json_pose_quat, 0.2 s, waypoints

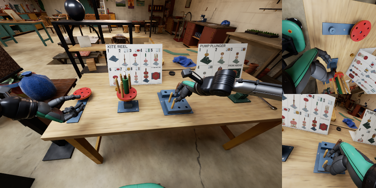R 500 -226 906, 10 32 -94, 96 -29 0, 15, tips 15 26 124, 15 68 125, 7 43 74, -10 40 66, -21 39 59. L 478 239 932, 67 -73 -13, 9 -10 99, 32, tips 15 -24 124, 24 -70 126, 6 -71 125, -10 -40 66, -22 -39 59. Base. Head -5 32. Camera 170 -8 1247, 73 -7 -68, -9 -100 2
{"right": {"position": [0.500, -0.226, 0.906], "rotation": [0.102, -0.792, -0.585, -0.140], "gripper": 0.015, "thumb": [0.015, 0.026, 0.124], "index": [0.015, 0.068, 0.125], "middle": [0.007, 0.043, 0.074], "ring": [-0.010, 0.040, 0.066], "little": [-0.021, 0.039, 0.059]}, "left": {"position": [0.478, 0.239, 0.932], "rotation": [0.612, 0.701, 0.275, 0.241], "gripper": 0.032, "thumb": [0.015, -0.024, 0.124], "index": [0.024, -0.070, 0.126], "middle": [0.006, -0.071, 0.125], "ring": [-0.010, -0.040, 0.066], "little": [-0.022, -0.039, 0.059]}, "base": [0.000, 0.000, 0.000], "head": [-0.087, 0.560]}

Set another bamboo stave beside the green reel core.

{"right": {"position": [0.500, -0.227, 0.887], "rotation": [0.101, -0.792, -0.585, -0.138], "middle": [0.007, 0.043, 0.073]}, "left": {"thumb": [0.016, -0.024, 0.124], "middle": [0.006, -0.070, 0.125], "ring": [-0.010, -0.040, 0.065]}, "head": [-0.084, 0.558]}
